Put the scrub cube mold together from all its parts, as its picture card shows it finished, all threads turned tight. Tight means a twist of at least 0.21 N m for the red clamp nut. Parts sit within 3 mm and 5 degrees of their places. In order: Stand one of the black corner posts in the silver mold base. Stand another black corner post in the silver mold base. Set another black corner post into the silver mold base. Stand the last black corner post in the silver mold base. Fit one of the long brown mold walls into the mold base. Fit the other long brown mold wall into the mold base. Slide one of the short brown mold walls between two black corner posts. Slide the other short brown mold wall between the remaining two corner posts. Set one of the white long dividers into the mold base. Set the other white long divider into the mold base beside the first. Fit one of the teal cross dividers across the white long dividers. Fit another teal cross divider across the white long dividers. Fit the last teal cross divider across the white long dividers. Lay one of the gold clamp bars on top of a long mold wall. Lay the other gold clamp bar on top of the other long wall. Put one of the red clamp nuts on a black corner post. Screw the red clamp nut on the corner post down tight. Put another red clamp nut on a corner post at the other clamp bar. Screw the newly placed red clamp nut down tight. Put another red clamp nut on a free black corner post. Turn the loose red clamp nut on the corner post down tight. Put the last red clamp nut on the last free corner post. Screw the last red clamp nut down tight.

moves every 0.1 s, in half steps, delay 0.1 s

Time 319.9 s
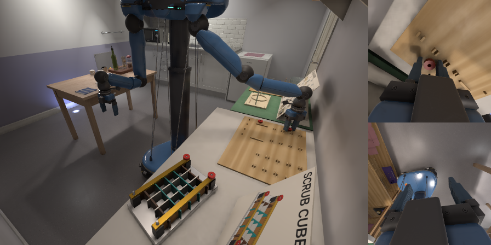C532 R381632493500600500410500544094e419599558 L657641461500600500400500490037e583566488

hold
hold
L500500500500500500463
hold
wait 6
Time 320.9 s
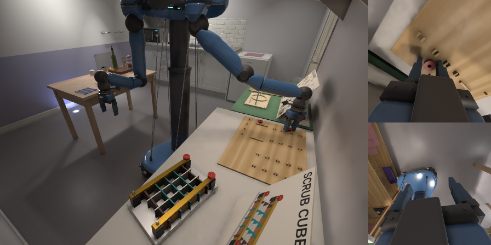C532 R381632493500600500410500544094e419599558 L657642461500600499400500490037e584565488

hold
hold
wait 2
L498486499
L494474498
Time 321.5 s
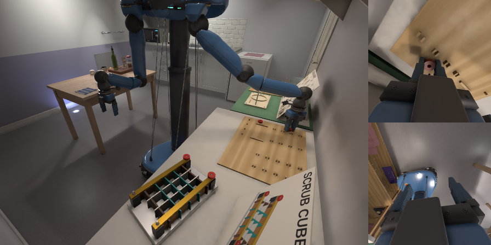C532 R381632493500600500410500544094e419599558 L657642461500600499400500490028e584565488

L479472492500498500500
L463474485500496500500
L443482480500490500500
L436488476500484500500
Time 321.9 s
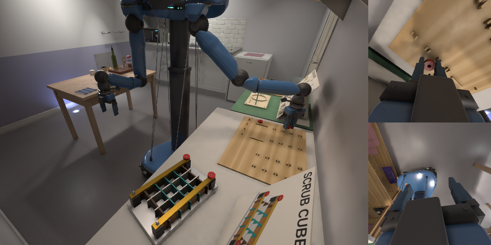C532 R381632493500600500410500544094e419599558 L651636458501600499401501488028e578572489

L446496478499484502500
L459500484499488502500
L455500483499486502500
L440500477500482500500
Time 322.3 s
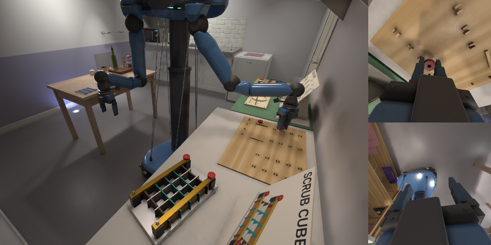C532 R381632493500600500410500544094e419599558 L639635454501600499403500477028e568580489

L421500469500476500500
L407498463499472502500
L399498461499470502500
L399498461502470501500
